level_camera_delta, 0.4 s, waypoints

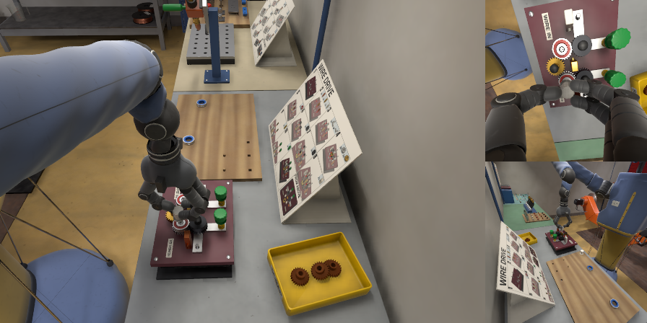R -145 606 445, 0 100 0, 98 0 -18, 13, tips 0 -18 158, 15 15 159, -15 18 161. Base. Camera 730, 0 71 71, 100 -1 0

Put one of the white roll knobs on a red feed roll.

R500508501500500500487t500506497i500495497m500491495 B500500500
